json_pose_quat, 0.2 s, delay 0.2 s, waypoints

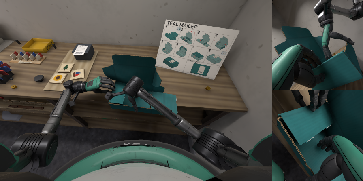R 359 1 906, -24 -19 -95, 94 19 -28, 89, tips 15 -5 124, 21 98 125, 4 99 125, -13 100 122, -27 98 105. L 431 130 926, 5 -80 -59, -3 59 -80, 22, tips 15 -28 124, 21 -65 125, 4 -66 125, -13 -66 122, -27 -67 110. Base. Head -1 55. Camera 77 -2 1438, 57 -1 -82, -2 -100 0
{"right": {"position": [0.359, 0.001, 0.906], "rotation": [0.035, -0.619, -0.770, 0.152], "gripper": 0.089, "thumb": [0.015, -0.005, 0.124], "index": [0.021, 0.098, 0.125], "middle": [0.004, 0.099, 0.125], "ring": [-0.013, 0.100, 0.122], "little": [-0.027, 0.098, 0.105]}, "left": {"position": [0.431, 0.130, 0.926], "rotation": [0.017, -0.024, 0.893, -0.450], "gripper": 0.022, "thumb": [0.015, -0.028, 0.124], "index": [0.021, -0.065, 0.125], "middle": [0.004, -0.066, 0.125], "ring": [-0.013, -0.066, 0.122], "little": [-0.027, -0.067, 0.110]}, "base": [0.000, 0.000, 0.000], "head": [-0.020, 0.955]}

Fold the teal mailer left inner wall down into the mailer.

{"right": {"position": [0.363, 0.001, 0.893], "rotation": [0.040, -0.617, -0.770, 0.159], "index": [0.021, 0.099, 0.125], "ring": [-0.013, 0.099, 0.121], "little": [-0.027, 0.099, 0.106]}, "left": {"position": [0.431, 0.132, 0.919], "rotation": [0.012, -0.028, 0.896, -0.444], "gripper": 0.007, "index": [0.021, -0.063, 0.124], "middle": [0.005, -0.050, 0.118], "ring": [-0.013, -0.065, 0.122], "little": [-0.027, -0.068, 0.110]}}
